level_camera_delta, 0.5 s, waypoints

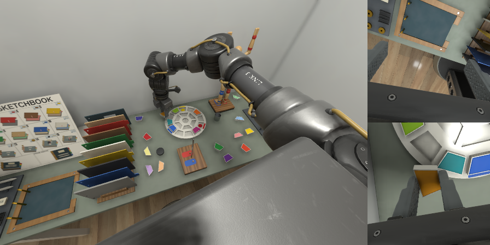R -106 572 497, 0 100 0, 63 0 -77, 29. L -570 330 109, 0 100 0, 91 0 42, 110. Base. Head -25 53. Camera 639, 0 80 60, 100 0 0

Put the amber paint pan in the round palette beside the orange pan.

R617507556500595500495 L500499500500500500500 E500500
